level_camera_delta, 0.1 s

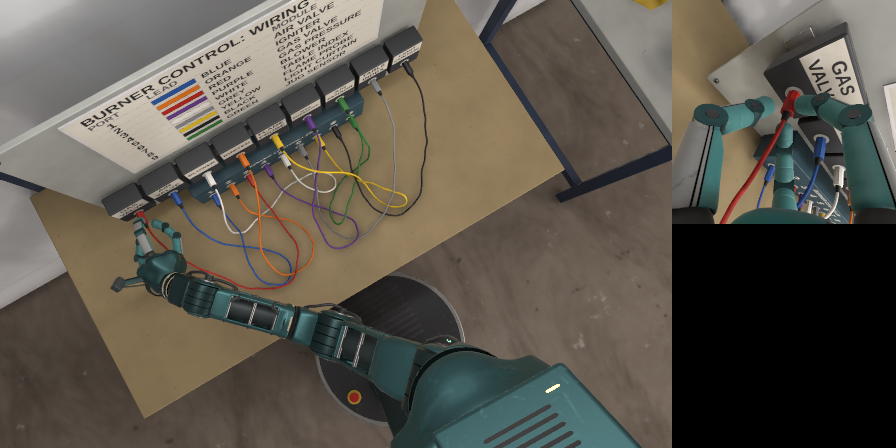R -407 1109 132, -46 35 82, 67 -47 58, 23, tips 0 -19 152, 18 10 152, -17 10 152. Base. Camera 1281, 0 99 13, 100 0 0

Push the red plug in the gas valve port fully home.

R511481482500500500501t500499500i500500500m499501501 B500500500
